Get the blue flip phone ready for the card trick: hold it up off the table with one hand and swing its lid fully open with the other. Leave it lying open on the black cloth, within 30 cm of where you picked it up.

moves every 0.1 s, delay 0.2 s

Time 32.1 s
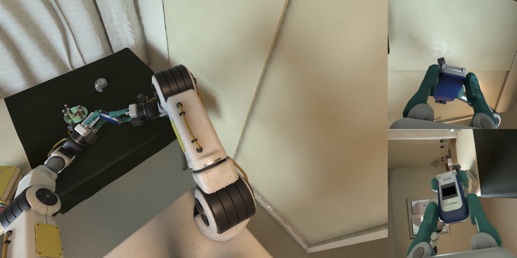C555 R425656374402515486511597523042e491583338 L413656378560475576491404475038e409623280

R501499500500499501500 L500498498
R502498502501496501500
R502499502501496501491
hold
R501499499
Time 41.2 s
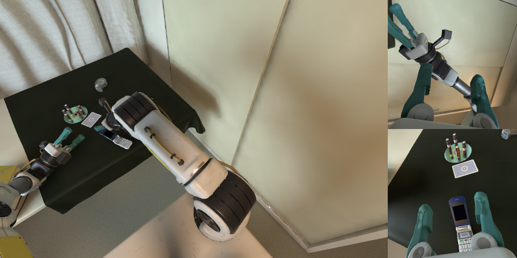C554 R401683389427559535544501590066e469595326 L396654356560475576491404475060e396612269

hold
hold
hold
hold
hold
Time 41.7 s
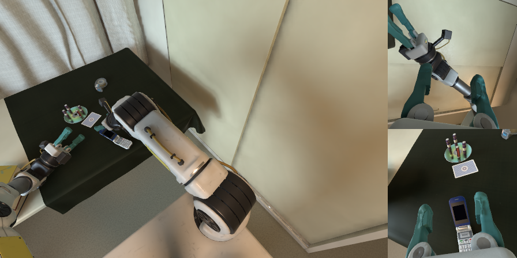C554 R401683389427559535544501590066e469595326 L396654356560475576491404475060e396612269

done
